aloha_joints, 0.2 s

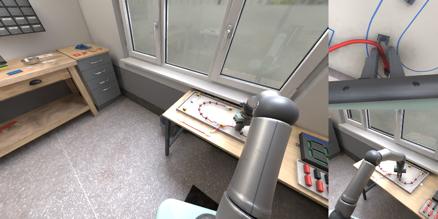R joints 16 48 -5 77 4 57 -34, 625 -205 21, -3 0 -100, 22 -97 0, 16. Torso joints 349. Base. Camera 14 170 657, 72 17 -67, 23 -97 0
[0.278, 0.834, -0.089, 1.339, 0.064, 0.995, -0.599, 0.14, 0.349, 0.000, 0.000, 0.000]

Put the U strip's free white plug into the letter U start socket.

[0.278, 0.831, -0.089, 1.339, 0.064, 0.998, -0.599, 0.14, 0.349, 0.000, 0.000, 0.000]
